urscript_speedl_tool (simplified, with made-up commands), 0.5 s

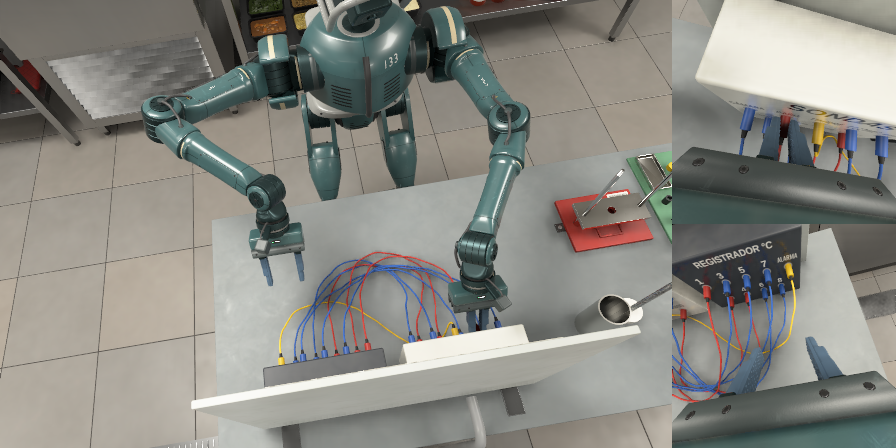R -181 962 361, 7 82 -56, -99 -1 -15, 59. L 236 1022 253, 9 83 -55, -99 1 -15, 12. Base. Camera 1125, -6 89 45, 100 7 0

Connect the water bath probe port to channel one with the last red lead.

right: speedl(in_tool([0.000, 0.000, 0.000, 0.00, 0.00, 0.00]), a=5)
right: rq_move(117)
left: speedl(in_tool([0.000, -0.001, -0.002, -0.01, 0.00, -0.01]), a=5)
left: rq_move(198)
set_base([-0.001, 0.000, 0.001])
